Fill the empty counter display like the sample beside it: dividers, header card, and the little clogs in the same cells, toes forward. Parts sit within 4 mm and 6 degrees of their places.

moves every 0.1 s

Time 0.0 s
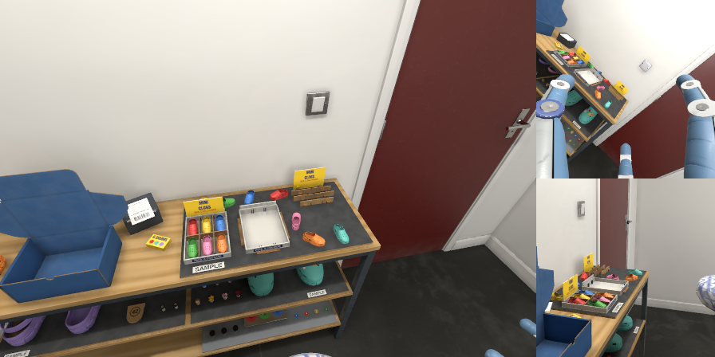C539 R597601292454507588586479547142t500418647i571541647m429541647e563545238 E492538

hold
R500499500t500506500i495497500m505497500
R500498500t500512500i490494500m510494500
R500497500t500511500i490494500m510494500
Rt500509499i491495499m509495499
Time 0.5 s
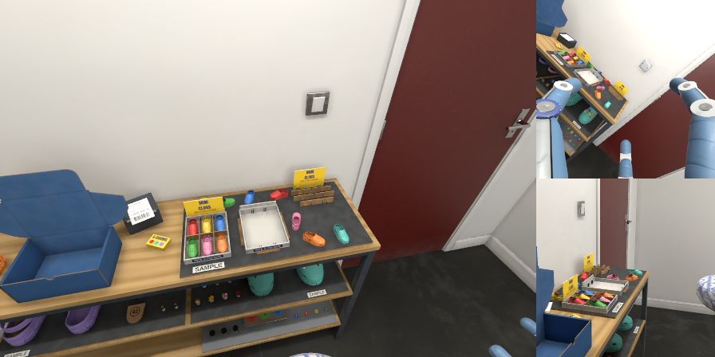C539 R597600292454507588586479547126t500429647i562535647m438535647e563545238 E492538

Rt500506500i491495500m509495500
Rt500505500i490495500m510495500
Rt500506500i490494500m510494500
Rt500507500i490494500m510494500
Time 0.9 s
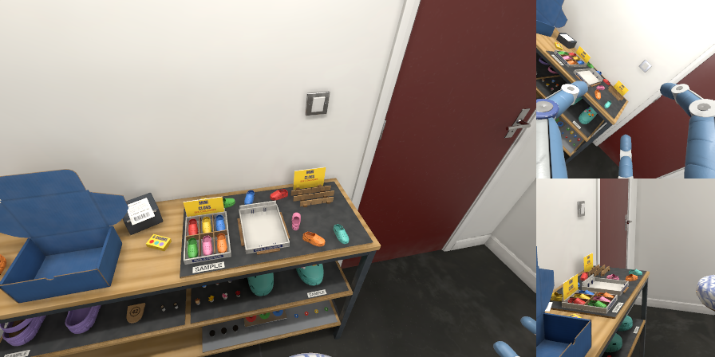C539 R597600292454507588586479547104t500436647i550529647m450529647e563544238 E492538

Rt500508500i490494500m510494500
Rt500508500i490494500m510494500 B501500500
Rt500508500i490494500m510494500 B505501501
Rt500508500i490494500m510494500 B514502502
